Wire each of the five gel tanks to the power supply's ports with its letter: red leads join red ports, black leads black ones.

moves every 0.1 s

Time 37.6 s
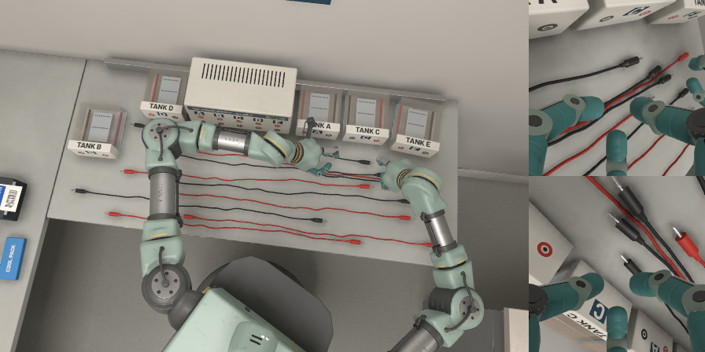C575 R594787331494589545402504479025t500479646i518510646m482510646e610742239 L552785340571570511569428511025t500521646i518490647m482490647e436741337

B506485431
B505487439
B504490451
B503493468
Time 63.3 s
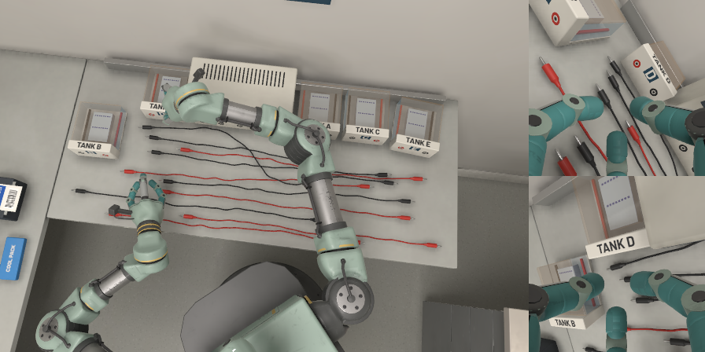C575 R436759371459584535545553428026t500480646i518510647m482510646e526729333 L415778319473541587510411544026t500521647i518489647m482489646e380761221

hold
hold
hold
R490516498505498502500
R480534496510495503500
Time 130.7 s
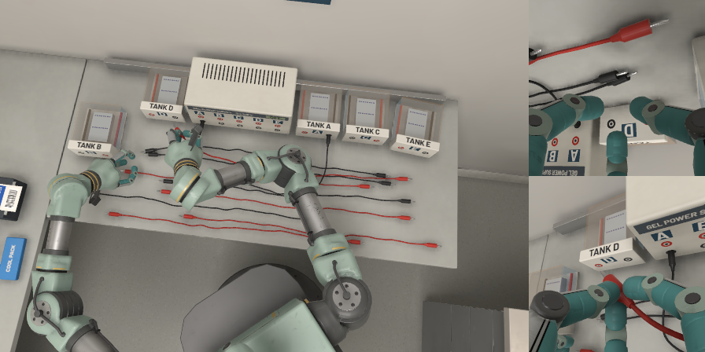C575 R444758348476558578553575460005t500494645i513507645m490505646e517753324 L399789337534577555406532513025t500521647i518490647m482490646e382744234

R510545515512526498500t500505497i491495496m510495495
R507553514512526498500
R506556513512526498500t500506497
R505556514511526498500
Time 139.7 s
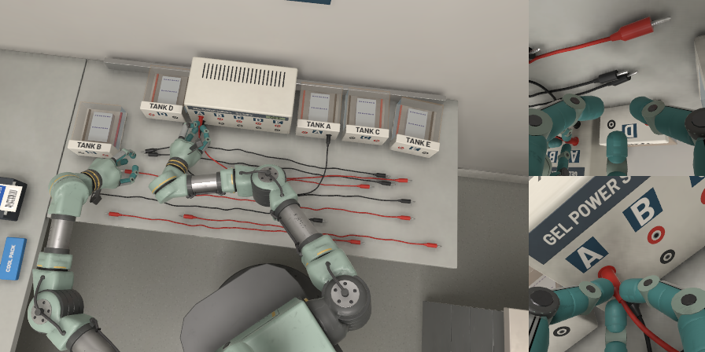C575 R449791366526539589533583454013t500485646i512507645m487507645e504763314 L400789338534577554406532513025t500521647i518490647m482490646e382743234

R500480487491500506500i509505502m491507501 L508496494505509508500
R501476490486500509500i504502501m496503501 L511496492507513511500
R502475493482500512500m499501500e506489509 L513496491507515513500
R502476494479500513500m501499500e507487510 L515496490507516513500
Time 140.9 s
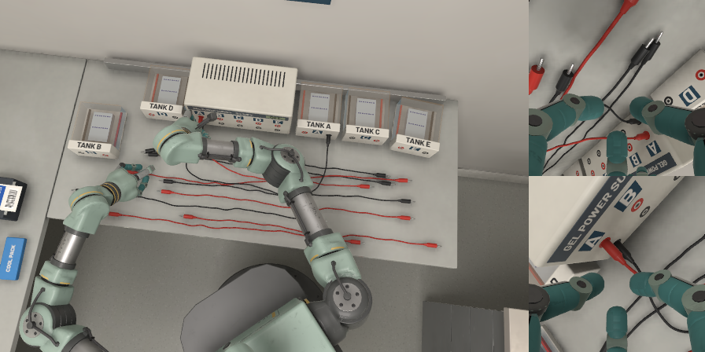C575 R448774359500588548508548413025t500480647i518510647m482510646e513749324 L412786329529577557419489557025t500521647i518490647m482490646e378745227

R503478493477500515500e517478511 L518495488507516513500
R503478493477500515500e513484508 L518495488508516513500
R503479493477499515500e511489506 L518495488508516513500
R503480493478499514500 L518496488508516513500
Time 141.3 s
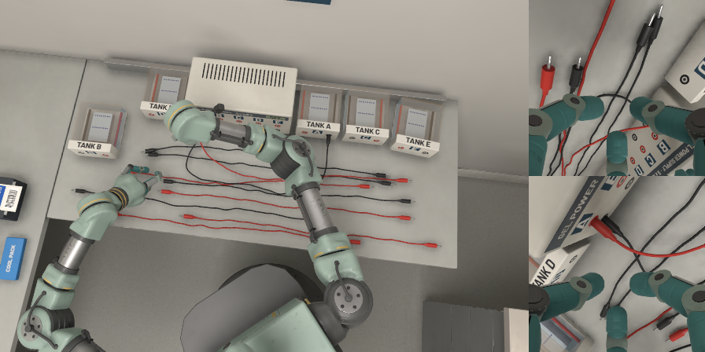C575 R448769356487596526502526404025t500480647i518510647m482510646e518743327 L417785326528576558432473568025t500521647i518490647m482490646e377745226

R503480494478499514500 L518496488507515513500
R503480494478500514500 L518496489507515513500
R502480495477500515500 L517495489507515513500e498497498
R502482495477500515500 L516495490508516514500
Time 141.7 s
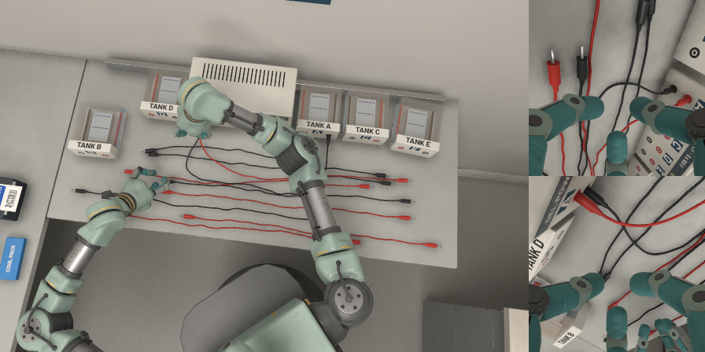C575 R449763354473596503501503400025t500480647i518510647m482510646e522740329 L422784323527576559448460575025t500521647i518490647m482490646e377745225

R502484496477500515500 L514496490508516514500
R502487496478500515500 L513496491508516513500
R503489496479500514500 L511497492507515512500
R502492497484500510500 L508498494505511509500
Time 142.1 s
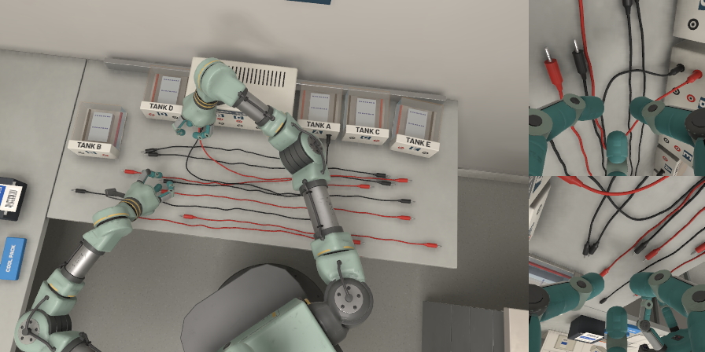C575 R449759353459589481502480402025t500480647i518510647m482510646e524740329 L426784321526575561467448579025t500521647i518490647m482490646e376744224

L505498497503507506500
R501496498496500503500
L501498499
hold
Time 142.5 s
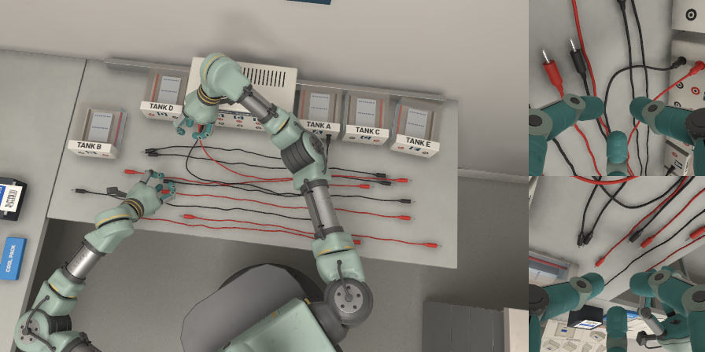C575 R449759353456586476503475403025t500480647i518510647m482510646e525741329 L427784320526575561472445579025t500521647i518490647m482490646e376744224

hold
hold
hold
R500499499 L500499499
hold
hold
L500499498
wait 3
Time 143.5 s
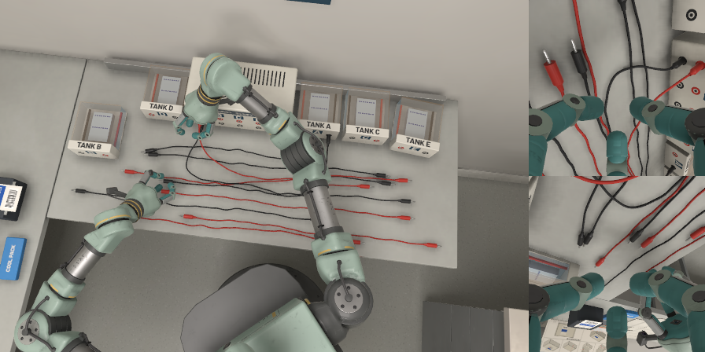C575 R449759353456586476503475403025t500480647i518510647m482510646e525741329 L427784320526575561472445579025t500521647i518490647m482490646e376744223

hold
B500499495
B500498487
B499496476
B499494467
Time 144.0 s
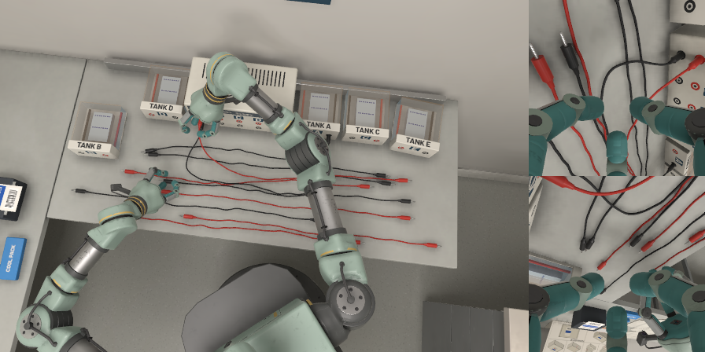C575 R452759354455586477501475403025t500480647i518510647m482510646e530741329 L429784322528575560474445580025t500521647i518490647m482490646e377744228

B499492457
R503499499 B499490449
B498489440
B498488434
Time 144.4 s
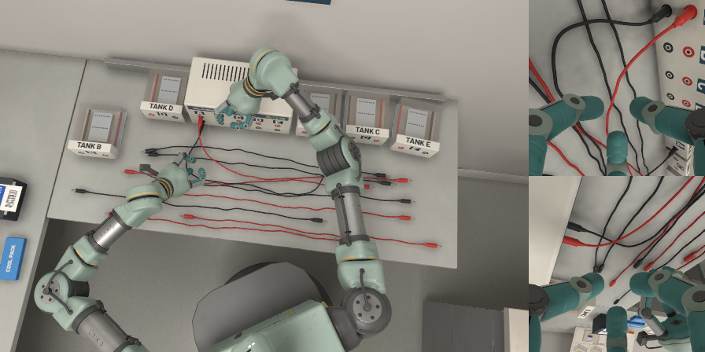C575 R475759361453586483488475404025t500480647i518510647m482510646e551741326 L448784332535575556484445582025t500521647i518490647m482490646e386744247

B498487427
B497486422
B497485418
B497484416
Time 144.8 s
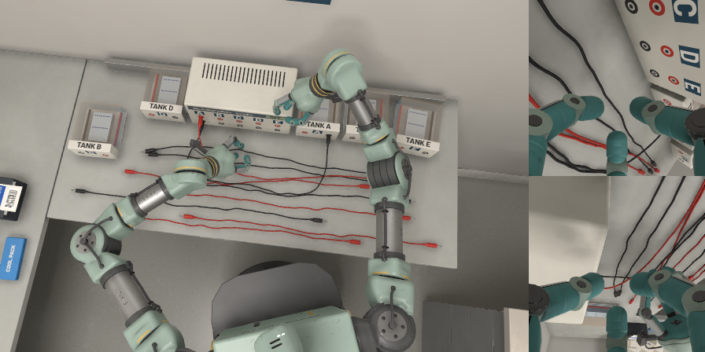C575 R519759366450586495466475410025t500480647i518510647m482510646e582741315 L487784345547575546505445584025t500521647i518490647m482490646e403744274

B497484414
B497484413
B497485414
B497485416
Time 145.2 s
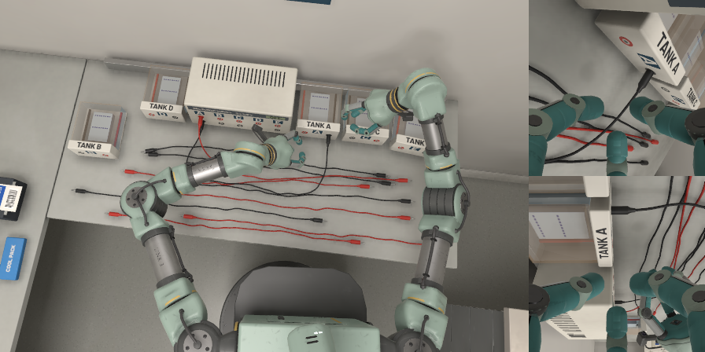C575 R565759360450586507445475421025t500480647i518510647m482510646e613741296 L528784347557575533525445580025t500521647i518490647m482490646e430744300

B497485419
B498486423
B498487429
B498488435
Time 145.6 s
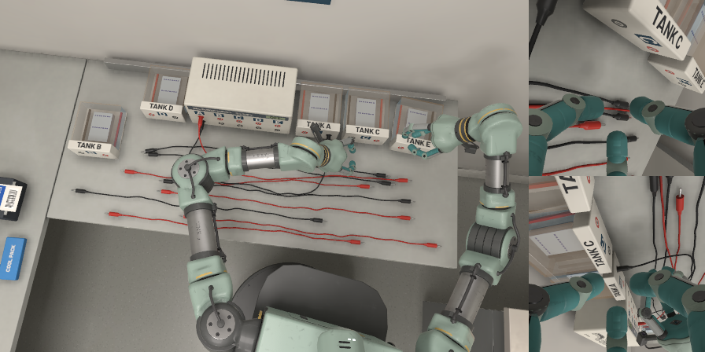C575 R604759345453586518429475435025t500480647i518510647m482510646e636741273 L565784341563575520542445572025t500521647i518490647m482490646e458744316

B498490443
B498491451
B499493460
B499494469
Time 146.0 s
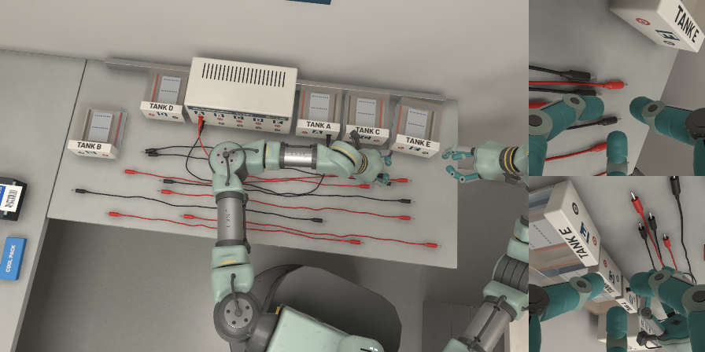C575 R627759331456586525420475446025t500480647i518510647m482510646e648741254 L588784332565575511552445566025t500521647i518490647m482490646e479744323

B500496478
B500498488
hold
hold
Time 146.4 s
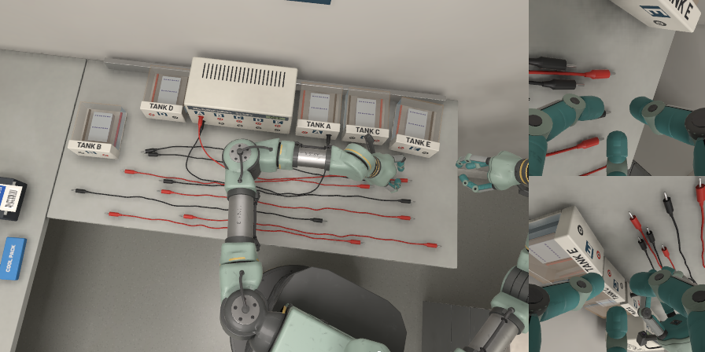C575 R633759326457586527418474449025t500480647i518510647m482510646e651741249 L594784329566575508555445563025t500521647i518490647m482490646e485744325

hold
hold
hold
R499501499 L500499499501501500500
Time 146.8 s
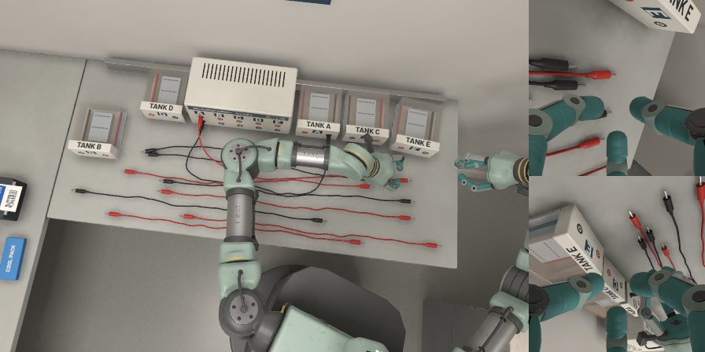C575 R633759327457586526418475449025t500480647i518510647m482510646e651741249 L594784330566575508555445563025t500521647i518490647m482490646e485744325

R495512501 L502503499505505500500
R489525503 L504507499510510500500
R485539505 L506511499514514500500
R482547507 L508515499516516500500
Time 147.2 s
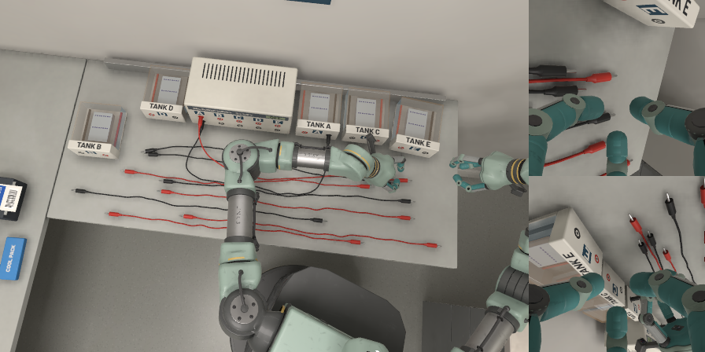C575 R631765328457586526418475449025t500480647i518510647m482510646e650745249 L595785330566574509559441555025t500521647i518490647m482490646e485746325

R481551508 L509517499516517500500
R480553508 L510518499517518500500
R481554508 L509519500517518500500
R481553507500499499500 L508519500517517500500
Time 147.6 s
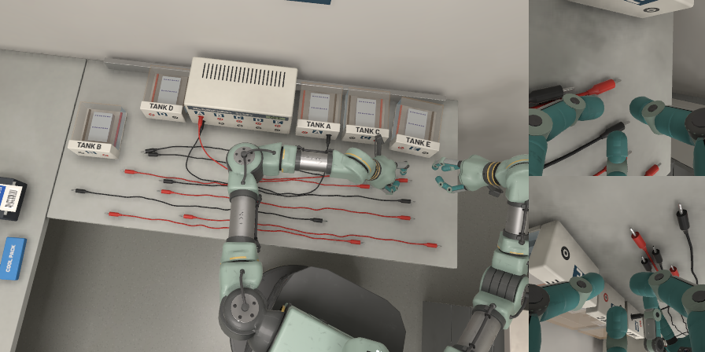C575 R625781330457586526418474449025t500480647i518510647m482510646e645756250 L598791330568573509567434532025t500521647i518490647m482490646e487750324

R484549507 L508520499515516500500
R486543505 L507520499513513500500
R491530503 L505515499509509500500
hold
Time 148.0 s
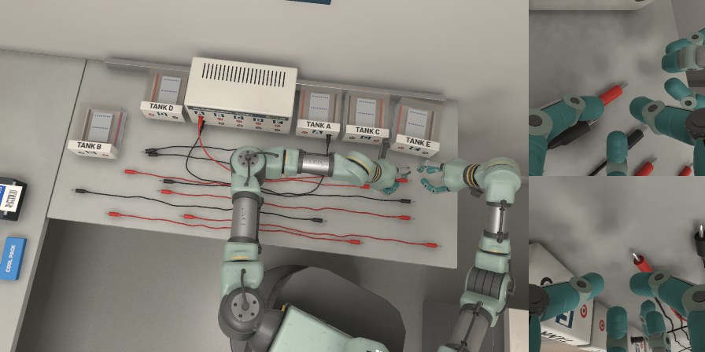C575 R621794332457587526418475448025t500480647i518510647m482510646e640764250 L600796330569572509571431514025t500521647i518490647m482490646e489753323

hold
R499501499 L500499499501501500500
hold
hold
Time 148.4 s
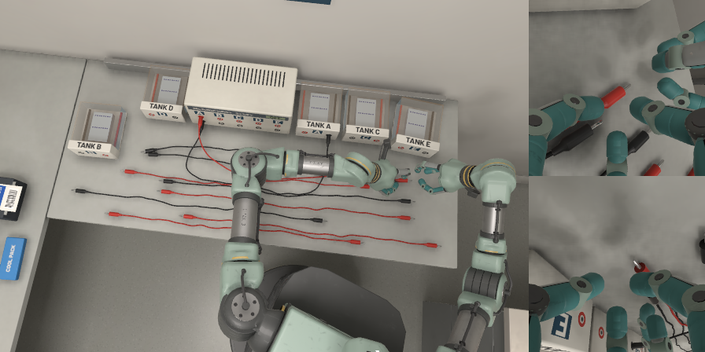C575 R620797333458587526418475448025t500480647i518510647m482510646e639765250 L600798330569572509571430510025t500521647i518490647m482490646e489754323

hold
R495505502 L503504499
R490512504 L507510500
R487515506500501501500e483510507 L509514500
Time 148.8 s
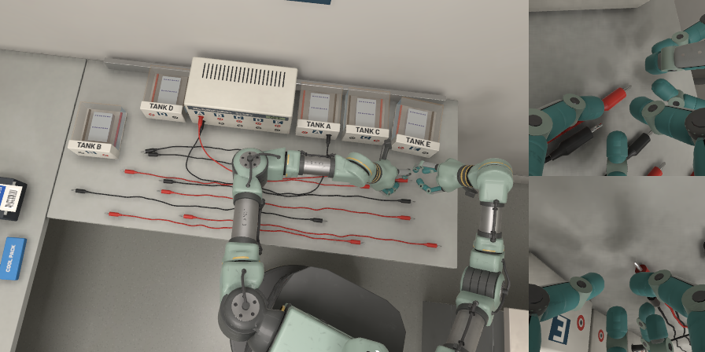C575 R619799334458587526418475448025t500480647i518510647m482510646e638766250 L602800330569572509571430509025t500521647i518490647m482490646e490755322

R488515505e485510506 L510514501
R491512503 L509512501
R495510501 L508510500
R497508500 L507507499
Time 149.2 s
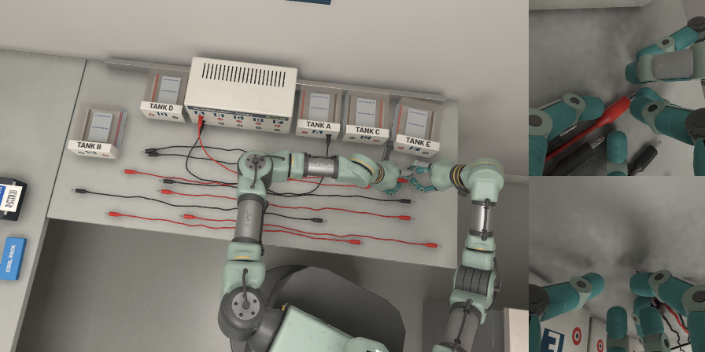C575 R617803335457586526418474449025t500480647i518510647m482510646e635769251 L604804331569572509571431509025t500521647i518490647m482490646e493757321

R499507499 L506505499t500496500i496502500m503502500
L503504500t500495500m504502500
L501503500t500495500i495503500
L500502499t500495500i495503499m504502500
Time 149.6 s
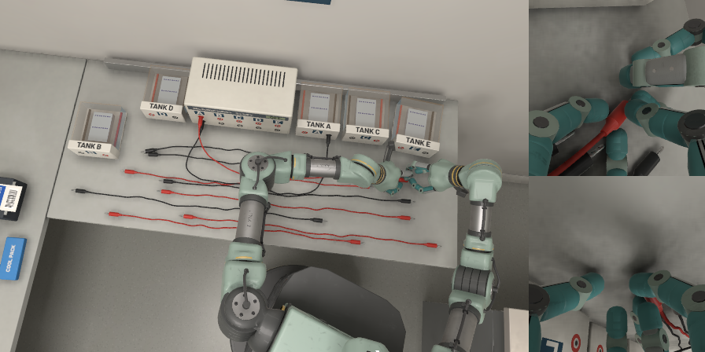C575 R616805335457586526418474449025t500480647i517510646m482510646e635770251 L606805331569572509571430509016t500515647i514492647m485492646e495758321

L500502499t500495500i495503500m504502500
Lt500495500i495502500m504502500
Lt500499500i499500500m500499500
Ri501501501 Lt500496497i493503496m506502497
L500501499t500491495i488506493m511506494
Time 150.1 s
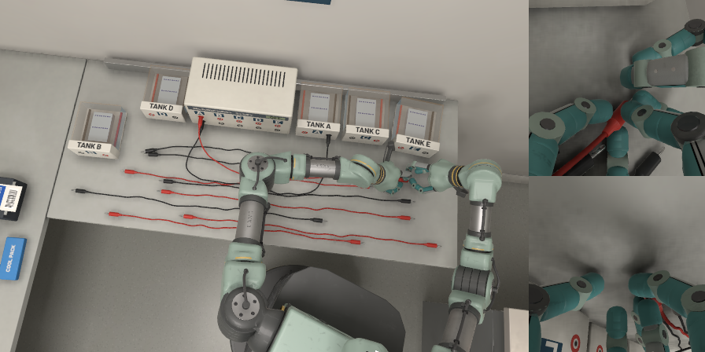C575 R616805335457586526418474449024t500480647i517510646m482510646e634770251 L606806331569572509571430509011t500512647i511494647m487493646e495759321

Ri502501501 Lt500488493i484508490m515508491
R499499499i502501501 Lt500489494i485507491
hold
Ri503501501 Lt500490495
R501497499 L498497499500499500500
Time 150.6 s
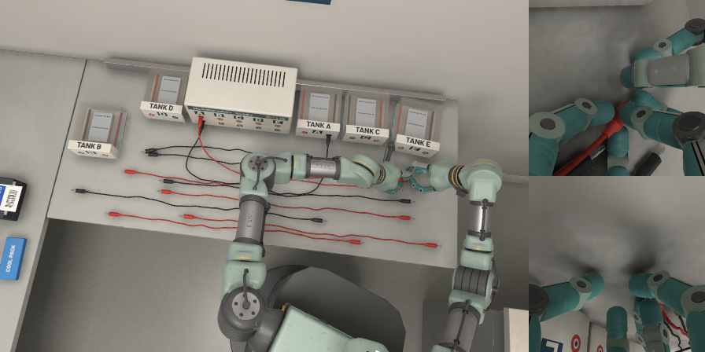C575 R617805335457586526418474449024t500480647i517510646m482510646e634770251 L606806331569572509571430509008t500511646i510495646m488494645e495759321

R509483500 L496483499501495499500
R516468500 L490467500502490498500
R508453499i501500500 L479456502504484497500
R494449498i499500500 L465455505505479496500
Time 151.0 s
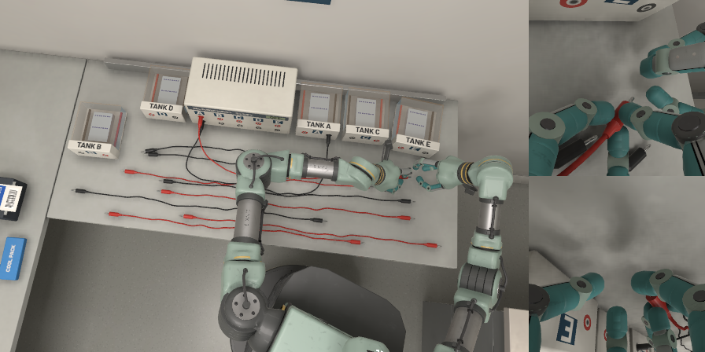C575 R620796336457586526418474449026t500480647i519511647m482510646e637766252 L602798332569570518569429515008t500511646i510495646m488494645e492756322

R487460497 L453462507505475495500
R489475498 L445470510506474494500e459507496
L441478511506473493500e457511493
L439484512506473493500m515506492e458512491
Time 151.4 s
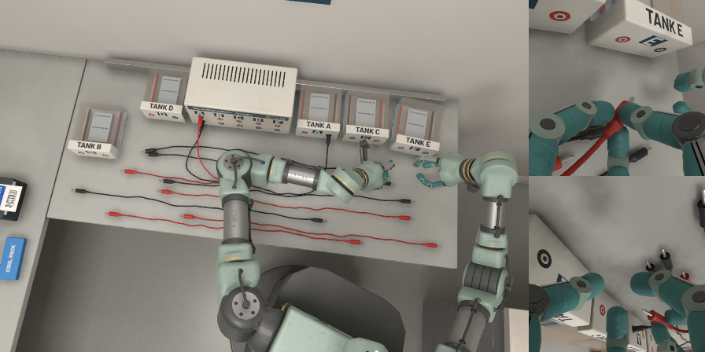C575 R617789335457587526418475449025t500480647i518511647m482510646e638761253 L586789335565565540559424528008t500511646i510495646m488494645e480757321

L438488512506473493500e459512489
R499499498 L437490512506473494500e461513488
L437493512506473494500e464514486
L437495512506473494500
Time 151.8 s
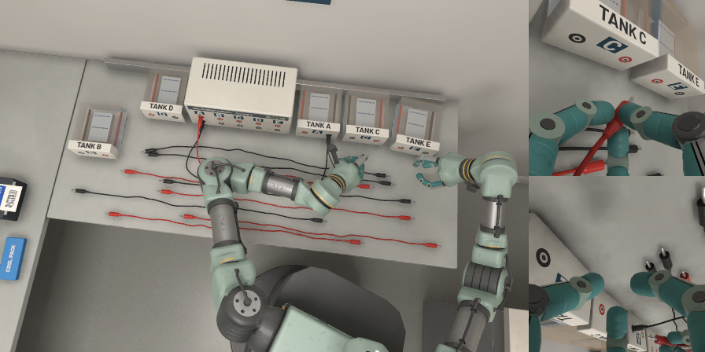C575 R616789335457586526418474449025t500480647i518511647m482510646e638761253 L567786340555558561544419537008t500511645i510495646m488494646e468760318

L438498512507473494500
L438500512507473494500
L438504512507473494500
L439508512506473494500
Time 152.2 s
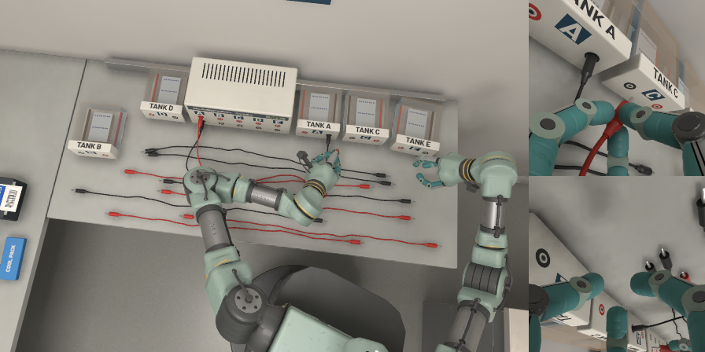C575 R616789335457586526418474449025t500480647i518511647m482510646e638761253 L548787344539550577528414542008t500511645i510495646m488494646e458765312

L441514514506473494500
L446521517506473494500
L459529521506476495500
L474533523505479496500t500491496i485506491m515506492
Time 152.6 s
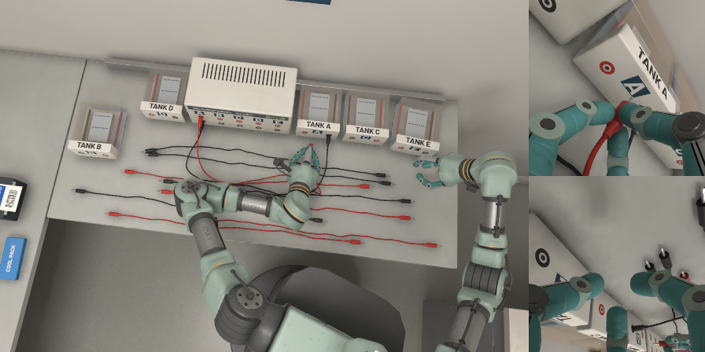C575 R616789335457586526418474449025t500480647i518511647m482510646e638761253 L533792349522544587513410542008t500511645i510495646m488494646e451770306

L487526518504486497500
L495516510t500490495i486507491m514507492
hold
hold
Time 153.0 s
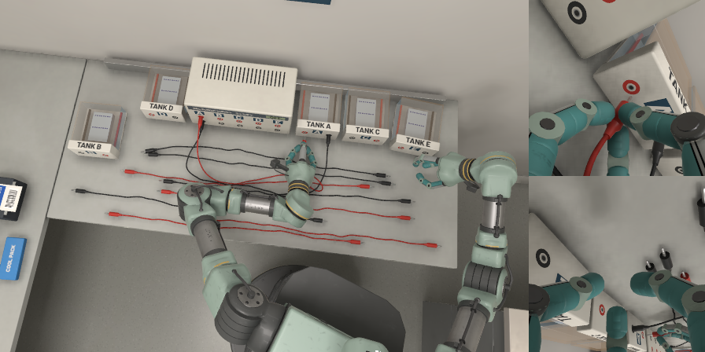C575 R616789335457586526418474449025t500480647i518511647m482510646e638761253 L529799353512541591505409540008t500510646i510495646m487494646e452775304

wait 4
R501498499 L501498499
hold
L501498499
hold
hold
L500498501499498500500
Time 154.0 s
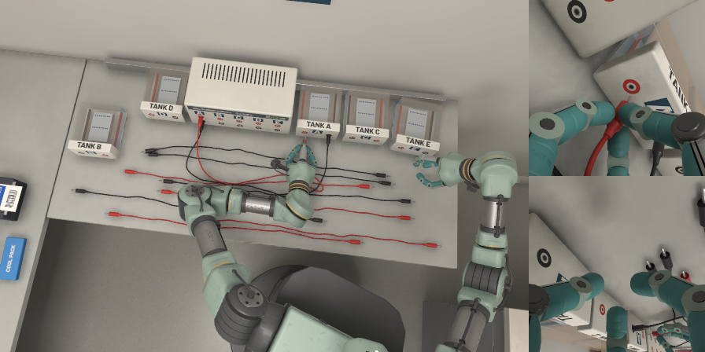C575 R617789335457586526418474449025t500480647i518511647m482510646e638761253 L529799353512541591505409540008t500510646i510495646m487494646e452775304

L500498503498496500500
L500498504498494501500
L501498504498493501500
L501499504
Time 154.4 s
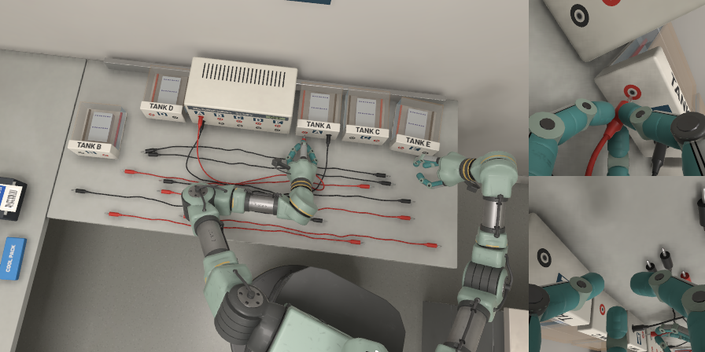C575 R617789335457586526418474449025t500480647i518511647m482510646e638761253 L529799355507543590504409542008t500510646i510495646m487494646e455776304

L501498505
L501498506
L501498507
L501498507
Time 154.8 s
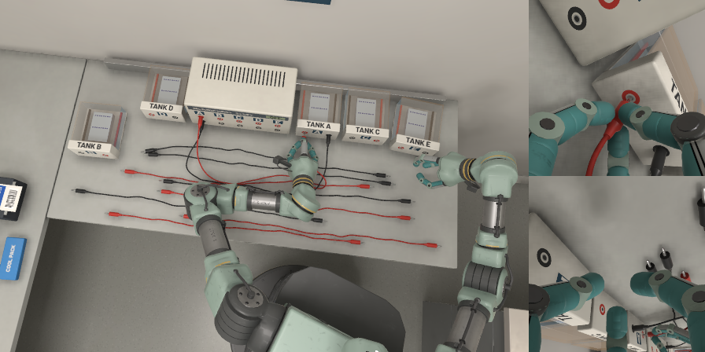C575 R617789335457586526418474449025t500480647i518511647m482510646e638761253 L529799357505543590503410543008t500510646i510495646m487494646e456777305

L501498506
L501498506
L501498507
hold
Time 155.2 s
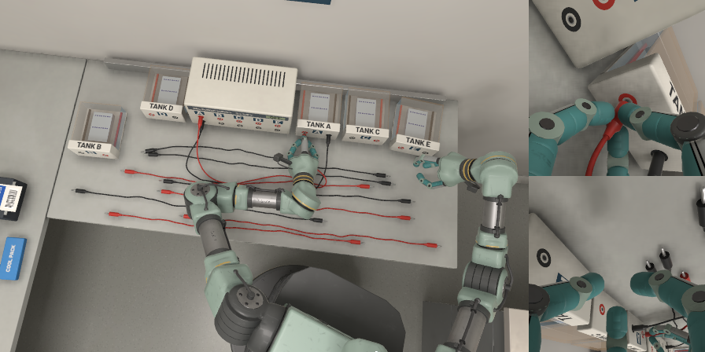C575 R617788335457586526418474449025t500480647i518511647m482510646e638761253 L530799359505543590503410543007t500510646i510495646m487494646e457776305

hold
hold
hold
Lt500495497i493504496m508504496
L500498500t500501500i499500500m500501500
